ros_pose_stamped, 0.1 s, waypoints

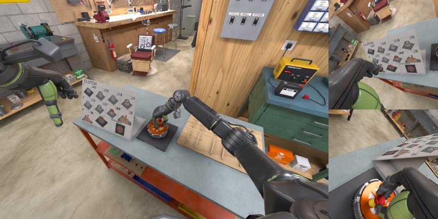R 565 -100 114, 0 -1 -100, 30 95 -1, 14, tips 15 33 124, 24 62 126, 6 62 125, -10 40 64, -21 39 57. L 424 194 426, 0 -1 -100, -100 0 0, 96, tips 15 12 123, 21 -106 124, 4 -106 125, -13 -107 122, -28 -104 102. Base. Camera 105 -17 657, 72 -17 -67, -22 -97 0
right_pose: {position: {x: 0.5648, y: -0.1000, z: 0.1143}, orientation: {x: 0.153, y: 0.988, z: -0.004, w: 0.001}}
right_gripper: {position: 0.0142}
right_thumb: {thumb_x: 0.0150, thumb_y: 0.0330, thumb_z: 0.1236}
right_index: {index_x: 0.0241, index_y: 0.0621, index_z: 0.1257}
right_middle: {middle_x: 0.0064, middle_y: 0.0623, middle_z: 0.1249}
right_ring: {ring_x: -0.0098, ring_y: 0.0401, ring_z: 0.0635}
right_little: {little_x: -0.0211, little_y: 0.0390, little_z: 0.0572}
left_pose: {position: {x: 0.4238, y: 0.1939, z: 0.4264}, orientation: {x: 0.707, y: -0.707, z: 0.001, w: 0.004}}
left_gripper: {position: 0.0960}
left_thumb: {thumb_x: 0.0150, thumb_y: 0.0120, thumb_z: 0.1231}
left_index: {index_x: 0.0211, index_y: -0.1056, index_z: 0.1242}
left_middle: {middle_x: 0.0040, middle_y: -0.1062, middle_z: 0.1253}
left_ring: {ring_x: -0.0126, ring_y: -0.1069, ring_z: 0.1215}
left_little: {little_x: -0.0282, little_y: -0.1044, little_z: 0.1022}
base: {forward: 0.0000, left: 0.0000, turn_left: 0.000}

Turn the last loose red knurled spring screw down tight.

right_pose: {position: {x: 0.5633, y: -0.0990, z: 0.1153}, orientation: {x: 0.535, y: 0.845, z: 0.002, w: -0.001}}
right_gripper: {position: 0.0000}
right_thumb: {thumb_x: 0.0170, thumb_y: 0.0500, thumb_z: 0.1176}
right_index: {index_x: 0.0222, index_y: 0.0510, index_z: 0.1220}
right_middle: {middle_x: 0.0061, middle_y: 0.0537, middle_z: 0.1212}
right_ring: {ring_x: -0.0098, ring_y: 0.0401, ring_z: 0.0591}
right_little: {little_x: -0.0201, little_y: 0.0400, little_z: 0.0542}
left_pose: {position: {x: 0.4240, y: 0.1942, z: 0.4263}, orientation: {x: 0.707, y: -0.707, z: -0.001, w: 0.000}}
base: {forward: 0.0000, left: 0.0002, turn_left: -0.001}
